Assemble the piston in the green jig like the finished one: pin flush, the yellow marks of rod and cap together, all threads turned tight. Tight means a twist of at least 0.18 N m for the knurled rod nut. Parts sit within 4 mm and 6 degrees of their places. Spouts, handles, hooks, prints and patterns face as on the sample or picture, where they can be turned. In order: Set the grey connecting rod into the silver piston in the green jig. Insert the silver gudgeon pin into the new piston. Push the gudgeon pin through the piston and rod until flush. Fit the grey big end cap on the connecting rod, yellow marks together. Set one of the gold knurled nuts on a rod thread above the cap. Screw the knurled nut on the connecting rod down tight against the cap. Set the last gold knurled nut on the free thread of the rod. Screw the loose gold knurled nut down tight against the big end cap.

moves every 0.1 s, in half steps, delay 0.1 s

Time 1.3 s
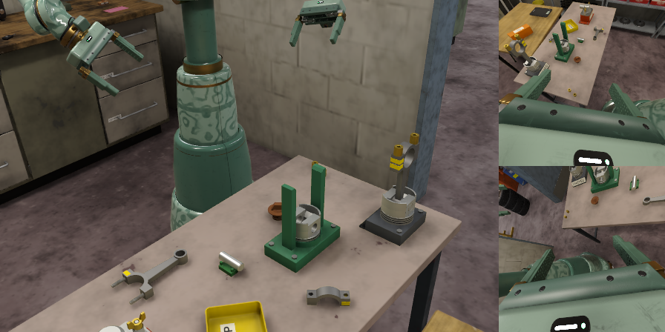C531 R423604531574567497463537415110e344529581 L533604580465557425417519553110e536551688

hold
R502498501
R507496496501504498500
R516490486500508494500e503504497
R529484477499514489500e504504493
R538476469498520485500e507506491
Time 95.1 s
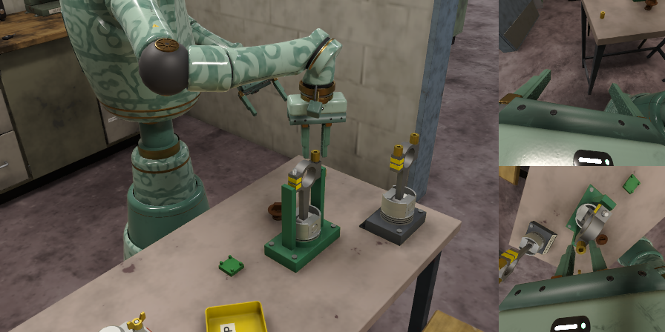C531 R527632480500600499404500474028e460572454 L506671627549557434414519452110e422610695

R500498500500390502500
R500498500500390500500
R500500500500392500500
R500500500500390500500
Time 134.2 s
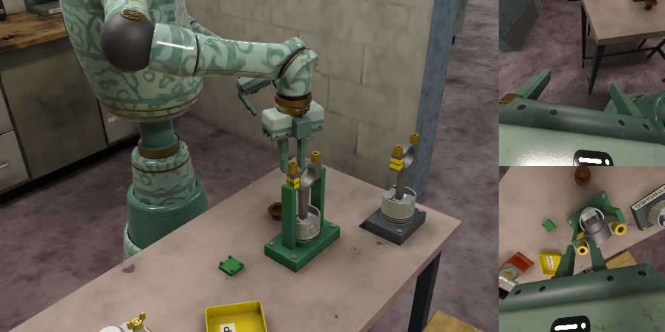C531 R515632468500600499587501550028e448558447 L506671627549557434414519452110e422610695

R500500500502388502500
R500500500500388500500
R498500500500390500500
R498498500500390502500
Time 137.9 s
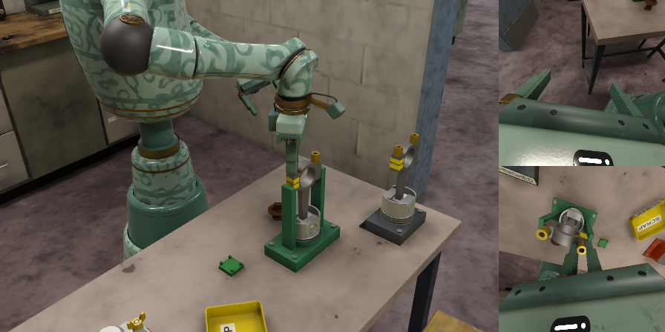C531 R515632468500600500459500409016e448560447 L506671627549557434414519452110e422610695

R500500498498610498500
R500500498498610500500
R500500498498608500500
R500500498498608500500
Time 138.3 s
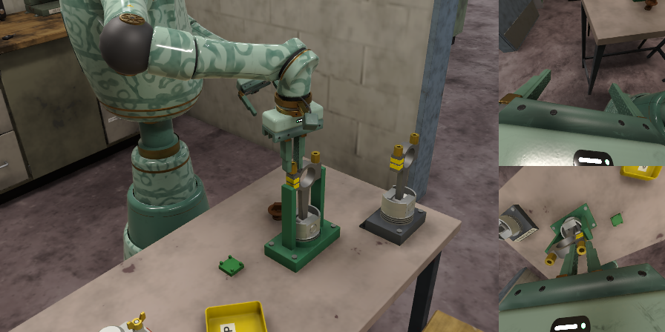C531 R515632468500600500405500468016e448559447 L506671627549557434414519452110e422610695

R498500498498610500500
R498500498498612500500
R498500498498608500500
R498500498498610500500
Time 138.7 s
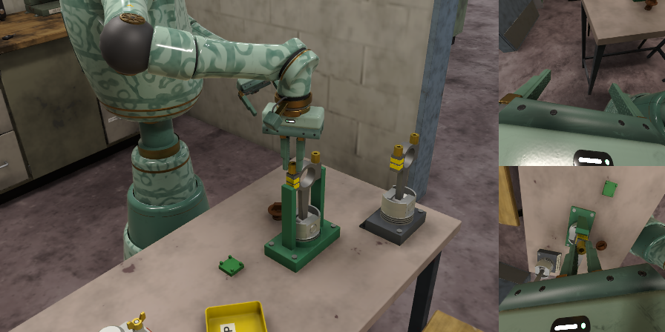C531 R515632468501600500412501548016e448559447 L507671627549557434414519452110e422610695

R498500498498610500500
R498500498498610500500
R498500500498610500500
R496500501500610502500
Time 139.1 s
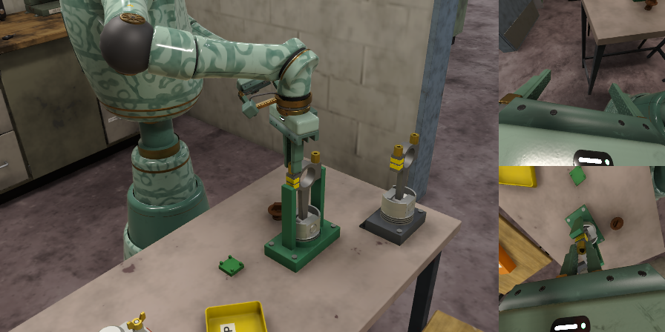C531 R515632468501600499475501597016e448559447 L507671627549557434414519452110e422610695

R498500498500608500500
R498500498500608500500
R498500500500610500500
R498500500500610500500
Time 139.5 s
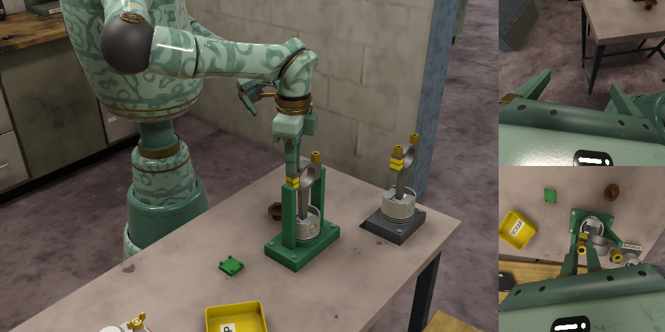C531 R515632468500600499544500590016e448559447 L507671627549557434414519452110e422610695

R498500500500610500500
R498500500500610500500
R498500500500610500500
R498500500500610500500
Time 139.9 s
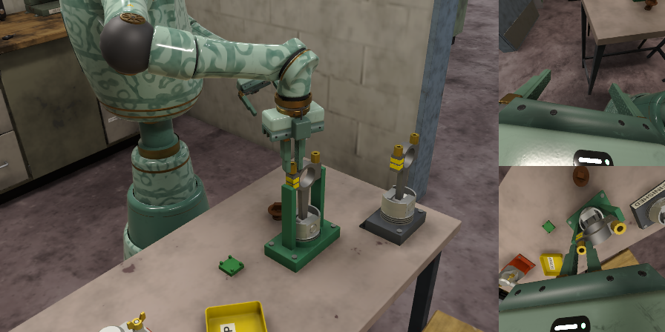C531 R515632468500600499598500519016e448559447 L506671627549557434414519452110e422610695

R500500500500602500500
R500500500500566500500
hold
hold
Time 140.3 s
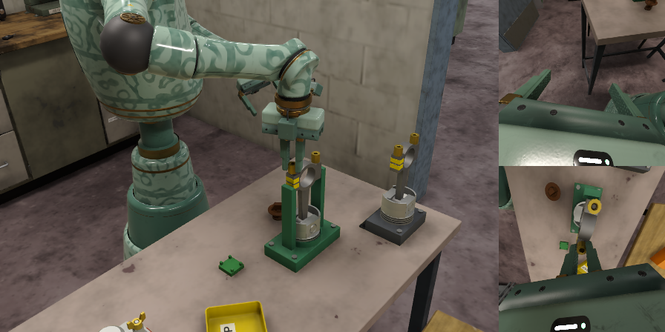C531 R515632468500600499592500460016e448559447 L506671627549557434414519452110e422610695

hold
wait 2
R500500502e502496500
Re506494501
R500500502500500500500
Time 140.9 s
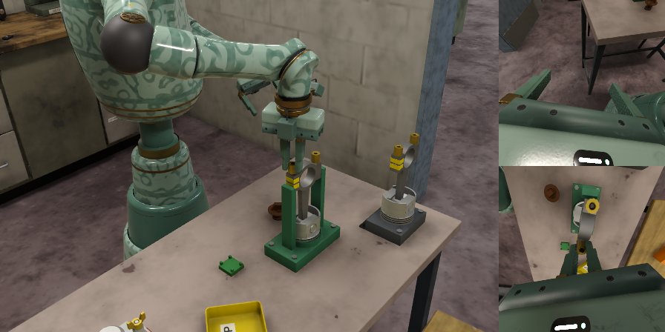C531 R515632468500600499592500460016e449558447 L506671627549557434414519452110e422610695

hold
hold
R500500500500500500511
hold
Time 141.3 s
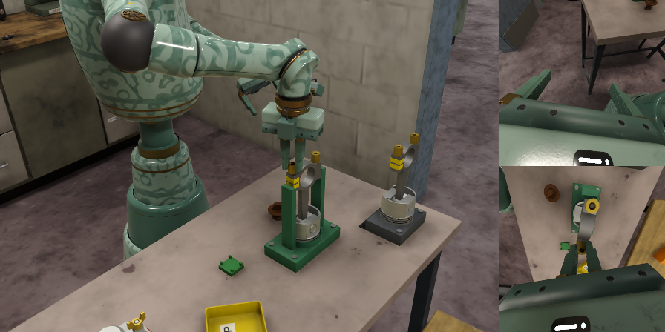C531 R515632468500600499592500460026e449558447 L506671627549557434414519452110e422610695

hold
R500500500
hold
R500498500
R500498500500476500500
R500498500500432500500
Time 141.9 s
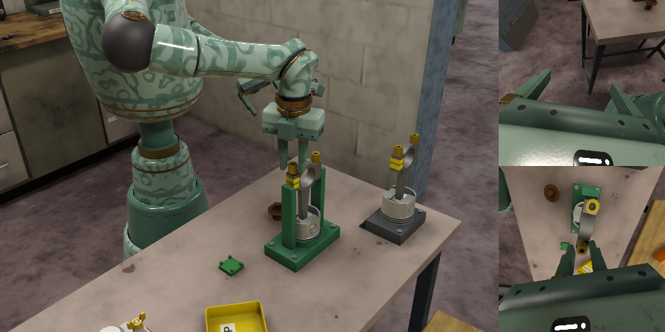C531 R515632468500600499593500462027e449558447 L506671627549557434414519452110e422610695

R498498500500402502500
R498498500500392502500
R500500500502390500500
R500500500502392500500
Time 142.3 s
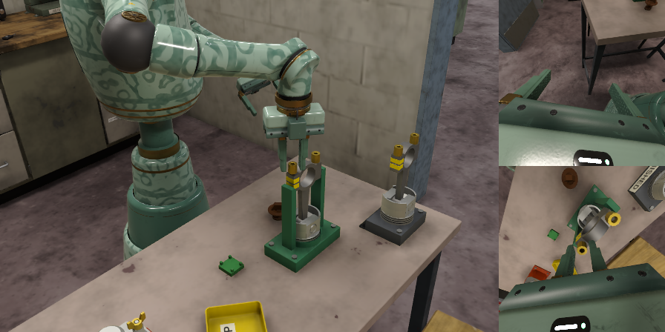C531 R515632468500600499595500532027e448558447 L506671627549557434414519452110e422610695

R500500500500390502500
R500500500500390502500
R500498500500390500500
R498498500500388500500
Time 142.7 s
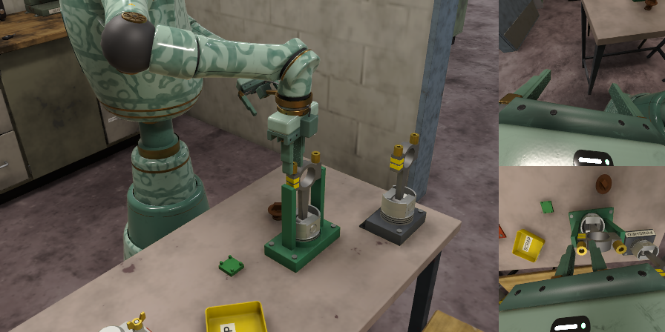C531 R515632468500600499541501591027e448559447 L506671627549557434414519452110e422610695

R498500500500390502500
R500500500500392502500
R500500500502390502500
R500500500502390500500
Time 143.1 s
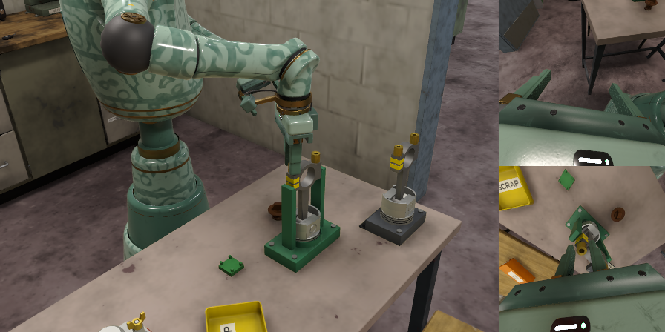C531 R515632468500600499471501596027e449559448 L506671627549557434414519452110e422610695

R500498500500390500500
R498498500500390500500
R500500500500390502500
R500500500500392502500
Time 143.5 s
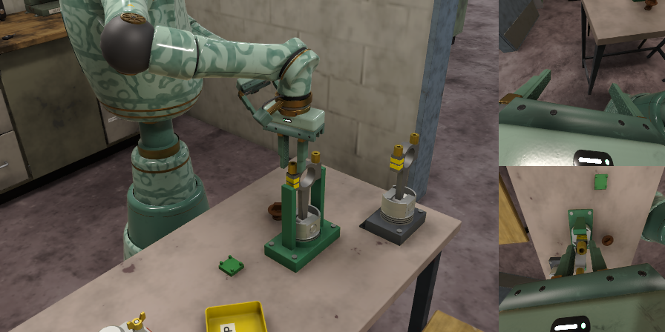C531 R515632468500600499406500535027e448559448 L506671627549557434414519452110e422610695

R500500500500390500500
R500498500502390500500
R500498500502390500500
R498500500500390500500
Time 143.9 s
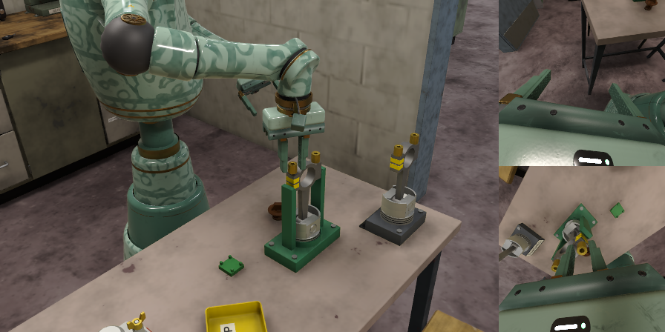C531 R515632468500600499411500455027e448560448 L506671627549557434414519452110e422610695

R498500500500390500500
R500500500500390502500
R500500500500390502500
R500500500502390500500
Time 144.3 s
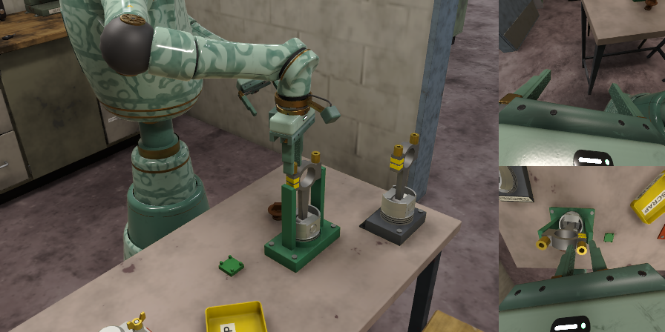C531 R515632468500600499472499404027e448560448 L506671627549557434414519452110e422610695

R500498500502390500500
R500498500500390500500
R500500500500414502500
R498500500500458502500
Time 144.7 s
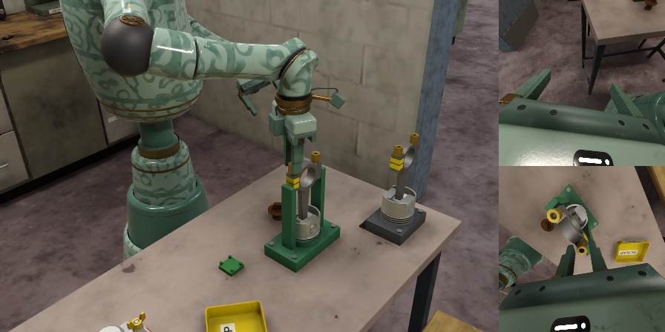C531 R515632468500600499549499413027e448560448 L506671627549557434414519452110e422610695

hold
hold
hold
R500500500500500500473
R498500500500506500500
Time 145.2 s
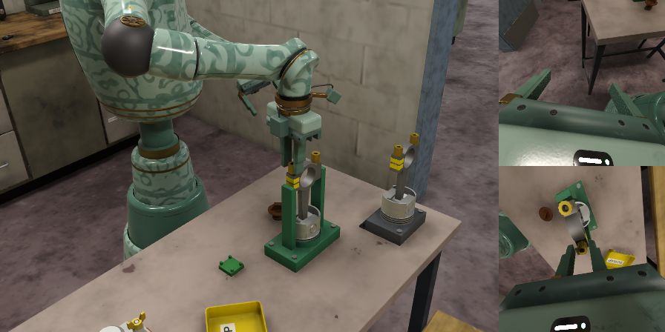C531 R515632468500600499558500418027e448560448 L506671627549557434414519452110e422610695

R498498500500546498500
R498498500500586498500
R500498500500606500500
R500498498500610500500
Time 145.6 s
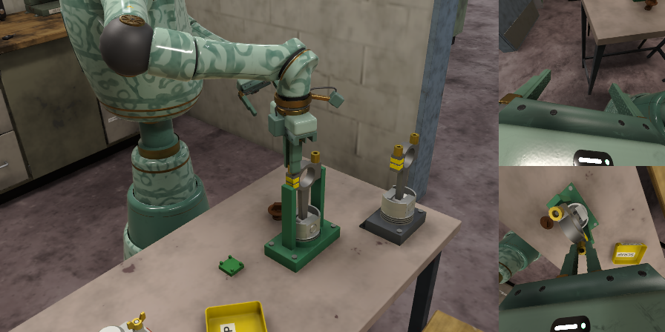C531 R515632468500600499519499402016e448560448 L506671627549557434414519452110e422610695

R500498500498610498500
R498498500498610498500
R498498498498610500500
R500498498498610500500
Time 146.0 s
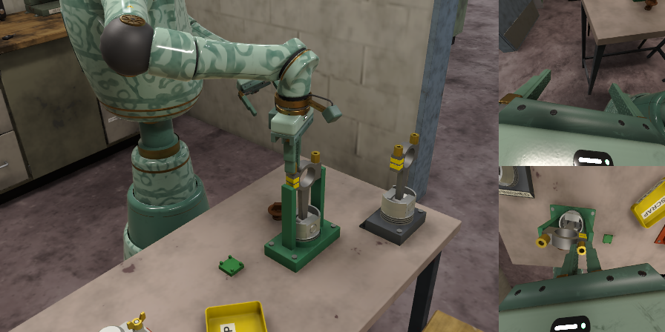C531 R515632469500600499450500414016e448560447 L506671627549557434414519452110e422610695

R500498498498610500500
R498498498498610500500
R498498498498610500500
R498498500498610500500
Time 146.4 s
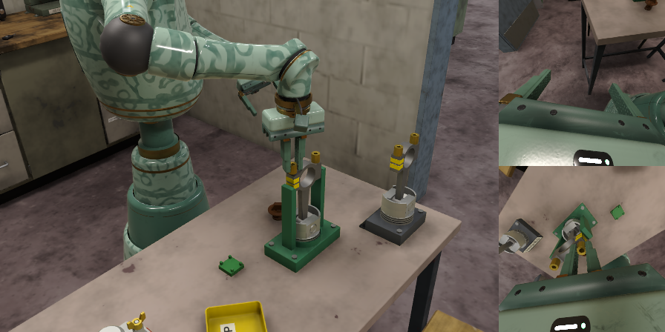C531 R515632468500600500402500478016e448560447 L507671627549557434414519452110e422610695

R498498500498610500500
R498498498498610500500
R498498498498610500500
R498498498498610500500
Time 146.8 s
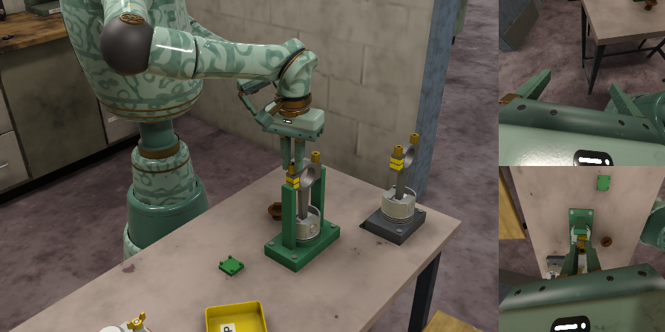C531 R515632468501600499424501564016e448559447 L507671627549557434414519452110e422610695

R498498498498610500500
R498498500500610500500
R498498500500610500500
R498498500500610500500
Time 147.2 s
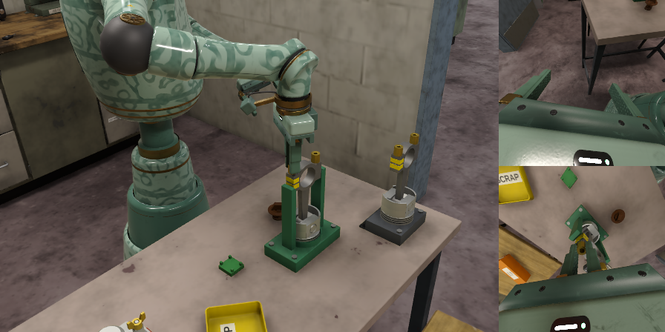C531 R515632468501600499495501600016e448559447 L507671627549557434414519452110e422610695

R498498500500610500500
R498498500500610500500
R498498500500610500500
R498498500500610500500e504490499
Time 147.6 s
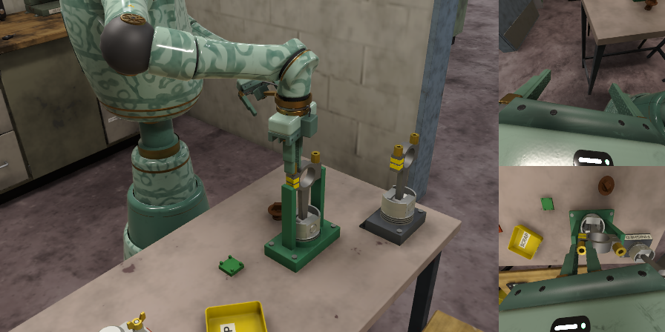C531 R515632468500600499570501572016e448559447 L507671627549557434414519452110e422610695

R498498500500610500500
R498498500500610500500
R498498500500610498500
R498498500500602498500
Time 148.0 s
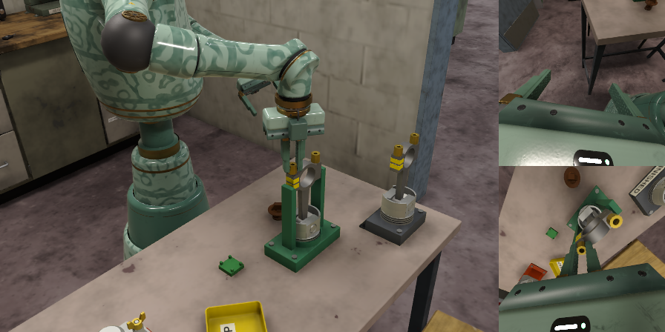C531 R515632468500600499600500508016e449558447 L507671627549557434414519452110e422610695

R498498500500564500500
R498498500500524500500
hold
hold
